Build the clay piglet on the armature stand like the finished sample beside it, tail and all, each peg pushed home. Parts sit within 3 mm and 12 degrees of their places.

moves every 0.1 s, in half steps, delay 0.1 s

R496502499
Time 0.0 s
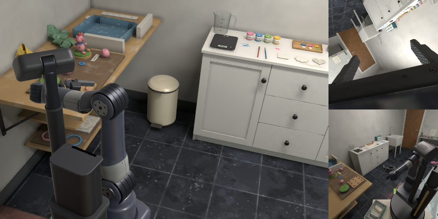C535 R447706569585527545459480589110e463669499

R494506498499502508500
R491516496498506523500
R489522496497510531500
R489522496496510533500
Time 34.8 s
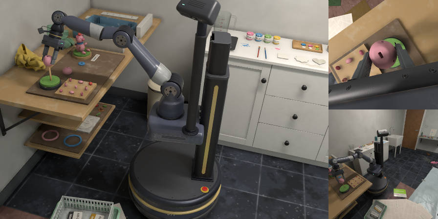C535 R365733680473587458416500554051e462697690

R500522504498502499500
R500524504
R503518503
R504508501
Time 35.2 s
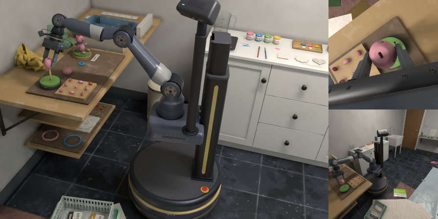C535 R365738681473587458416501555051e463697690

hold
hold
R502508501500500500492
R502520501
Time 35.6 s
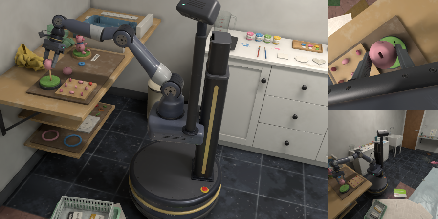C535 R365739681473587458416501555051e463696690

R502530501
R504536501497498501500
R504544501
R504548501500500500500
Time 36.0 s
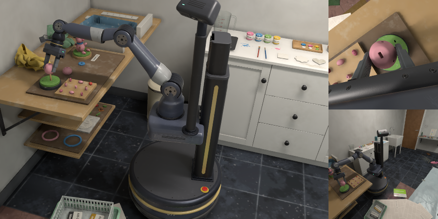C535 R365748681473586457416501554051e463696690

R504544501
R504536501
R504526501
R504518501500502500500
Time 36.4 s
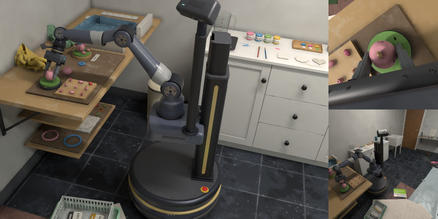C535 R365756681473586457416501554051e463696690

R504506501500516500500
R502498501501530498500
R500498500499536497500
R500498500498540499500
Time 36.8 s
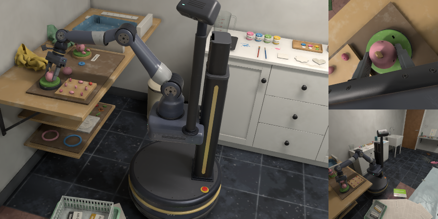C535 R364757681466586462426501568051e466693689

R500498500500542500500
R500498500500542500500
R499498502498540499500
R499498502498540499500
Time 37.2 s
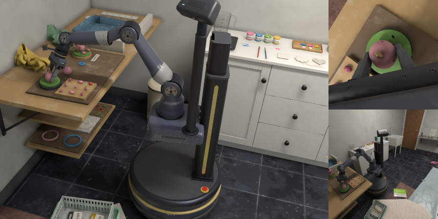C535 R364757681456586474449501586051e471688686

R499498502500540500500
R500498500500540500500
R500496500500540500500
R497496501500540500500
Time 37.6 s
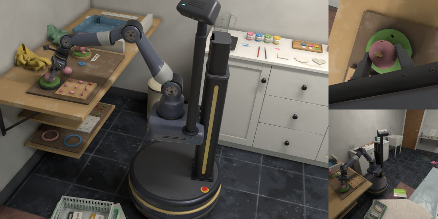C535 R364757681451586487476501597051e474686682

R497496501500540500500
R499496502500538500500
R499496502500540500500
R499498504499540502500
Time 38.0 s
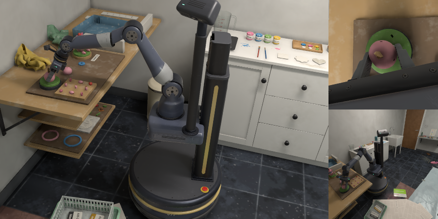C535 R363757681450586500501501600051e474686680

R499498502499540502500
R499498502500540500500
R499498502500540500500
R500498504500540500500
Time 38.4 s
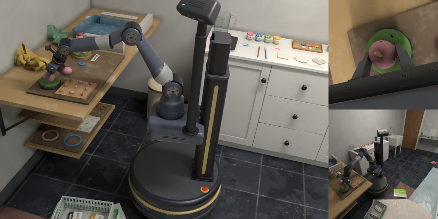C535 R363757681451586514529501596051e473687676

R500498504500540500500
R500500504500536500500
R501500503500524500500
hold
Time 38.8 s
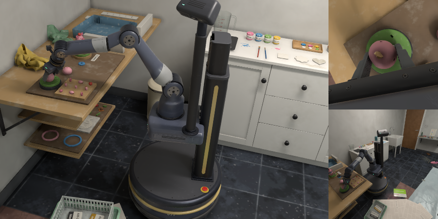C535 R362757682457586527554500584051e470689673

hold
R501500503500496500500
R502500501500488500512
hold
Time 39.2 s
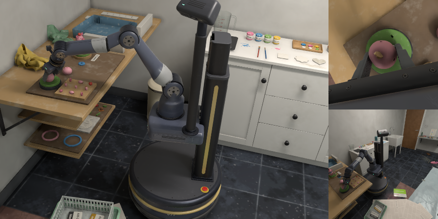C535 R362757682456586525551500586051e470689674

R504498501500496500500
hold
hold
hold
R504484500
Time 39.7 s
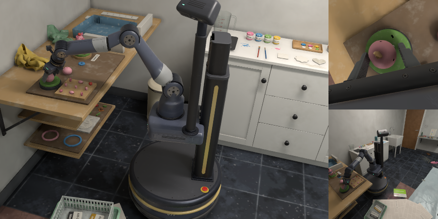C535 R362757682456586525549500587063e470689674

R508470496
R510458495
R515450495500500500492
R528444489500502500500
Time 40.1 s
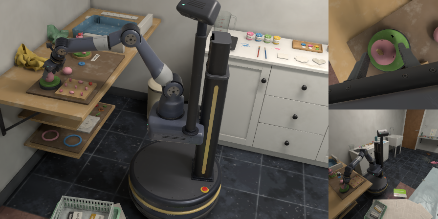C535 R364751681456586525549500587062e473687673

R545444483501506503492
R566456478503512503492
R583470473504516506492
R590488472506516507492
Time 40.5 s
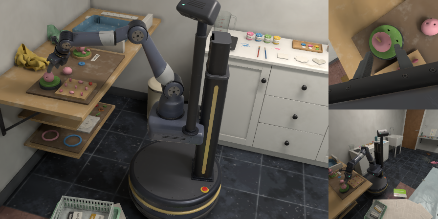C535 R375740677455585529555500584043e486679672

R594500471506516507492
R591510474504518506492
R586520477504518506493
R570536484505516504500
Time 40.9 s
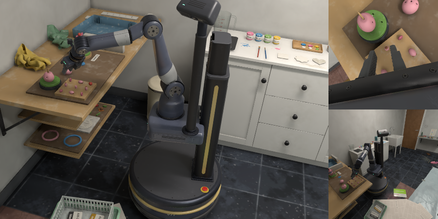C535 R395741670455581538565500576028e501673670

R547548494503512503500
R520548503502508501500
R502542507
R495524507
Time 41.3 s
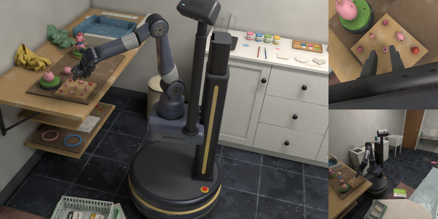C535 R403750669456579544570500571027e502673669

R499508504
hold
hold
R493512506
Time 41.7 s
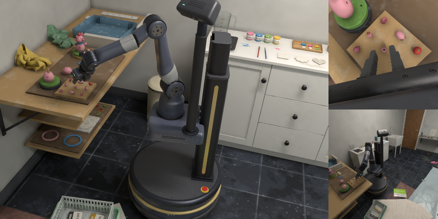C535 R402753670457579544571500571027e501673669

R489528513499500502493
R488536515
R491534512
R495526509
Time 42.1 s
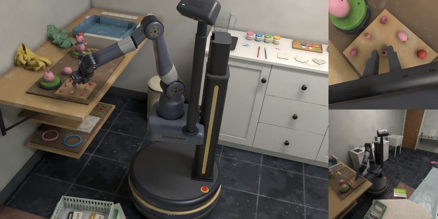C535 R400760672456579544571500571020e496675669

R496518505
hold
R501502503
hold
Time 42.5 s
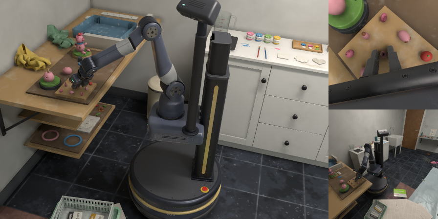C535 R399763673456579544571500571020e495675668

hold
R500498500
R498498499500500500496
hold
R502500501500500500496
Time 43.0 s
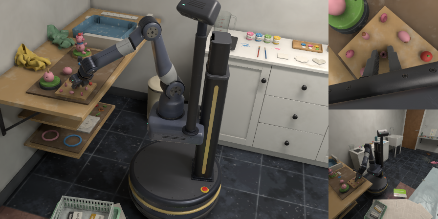C535 R399763673456579544571500571016e495675668

hold
R502498501500500500496
hold
hold
R500486500
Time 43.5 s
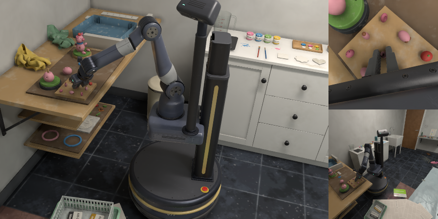C535 R399763673456579544571500571014e495675668

R500470500501498498500
R496458499502494494500
R491456496505488491500
R483464494512482485500
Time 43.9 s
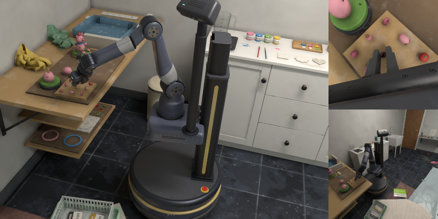C535 R399757672457579544569498572014e496675669

R479474492514476480500
R476482491515474478500
R476486491514474480500
R476490489514474480500
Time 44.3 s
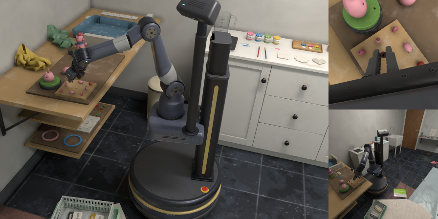C535 R393751670461581545553480583014e491677667

R476492489514472480500
R478494492514474480500
R478494492516474480500
R476494491516474480500
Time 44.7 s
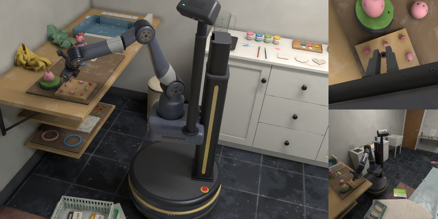C535 R388749668466582546531463588014e485680665

R476496491515472478500
R476496491515472478500
R476496491514474480500
R476498491514474480500
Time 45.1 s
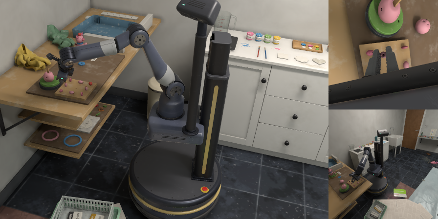C535 R382749665469582549505450587014e478685662

R476498491515474478500
R478498492517474478500
R477498493516474480500
R477498493514474480500
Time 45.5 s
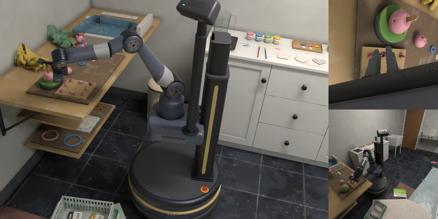C535 R377748663473581552482443580014e472690659

R475500493514472480500
R477500493514472480500
R478500496515474478500
R477500498515474478500
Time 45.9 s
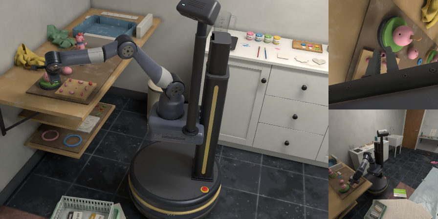C535 R371749661475579556454440565014e464698656

R477500498514474480500
R477500498516474480500
R478502500516474480500
R479502505514472480500
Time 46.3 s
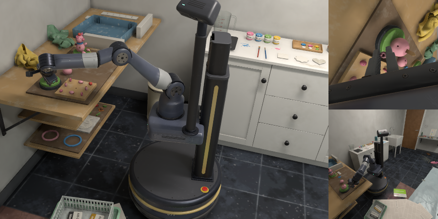C535 R366749660477576560433443547014e458706653

R481502510514474480500
R484506520513476482500
R488510527512480485500
R496506533507488492500
